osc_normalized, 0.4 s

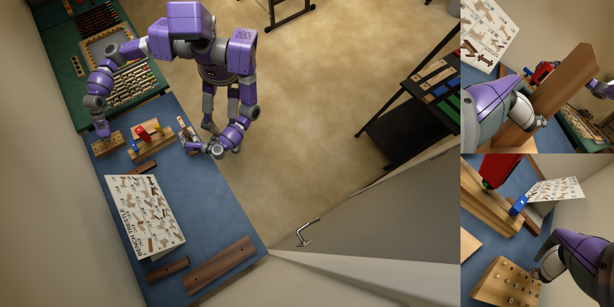R 508 -475 937, 15 -31 -94, 80 60 -7, 7, tips 15 31 124, 15 62 126, 6 43 74, -10 40 66. L 376 -69 914, -69 -70 -16, -69 71 -12, 13, tips 16 -23 125, 21 -52 126, 7 -51 125, -12 -49 119. Base. Camera 864 396 2111, -34 -15 -93, -25 97 -6

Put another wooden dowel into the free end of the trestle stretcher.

[-0.116, -0.136, -0.096, 0.359, 0.208, 0.140, 0.86, 0.000, 0.000, 0.000, 0.000, 0.000, 0.000, 0.000, 0.000, 0.000, 0.000, 0.000, 0.000, 0.000, 0.000, 0.000, 0.000, 0.000, 0.000, 1.00, 0.000, 0.000, 0.000, 0.000, 0.000, 0.000, 0.001, -0.005, 0.006, -0.004, 0.004, -0.006, 0.000, 0.000, 0.000]
